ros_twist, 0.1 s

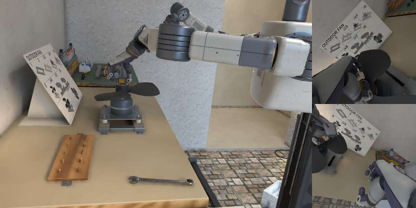R 546 -316 255, 0 0 -100, 100 6 0, 24, tips 17 20 106, 16 73 108, 6 44 74, -10 40 66, -22 39 60. L 656 -82 154, 3 0 -100, -100 0 -3, 21, tips 19 -21 107, 17 -71 107, 6 -44 74, -10 -40 66, -21 -39 59. Base. Camera 357 954 414, 12 -94 -31, -99 -15 6

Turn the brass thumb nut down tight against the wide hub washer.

right_twist: {linear: {x: 0.000, y: 0.000, z: 0.000}, angular: {x: 0.00, y: 0.00, z: 0.00}}
right_gripper: {position: 0.024}
right_thumb: {thumb_x: 0.000, thumb_y: 0.000, thumb_z: 0.000}
right_index: {index_x: 0.000, index_y: 0.000, index_z: 0.000}
right_middle: {middle_x: 0.000, middle_y: 0.000, middle_z: 0.000}
right_ring: {ring_x: 0.000, ring_y: 0.000, ring_z: 0.000}
right_little: {little_x: 0.000, little_y: 0.000, little_z: 0.000}
left_twist: {linear: {x: -0.022, y: 0.060, z: -0.007}, angular: {x: 0.00, y: 0.00, z: 0.00}}
left_gripper: {position: 0.021}
left_thumb: {thumb_x: 0.000, thumb_y: 0.000, thumb_z: 0.000}
left_index: {index_x: 0.000, index_y: 0.000, index_z: 0.000}
left_middle: {middle_x: 0.000, middle_y: 0.000, middle_z: 0.000}
left_ring: {ring_x: 0.000, ring_y: 0.000, ring_z: 0.000}
left_little: {little_x: 0.000, little_y: 0.000, little_z: 0.000}
cmd_vel: {linear: {x: 0.000, y: 0.000}, angular: {z: 0.00}}
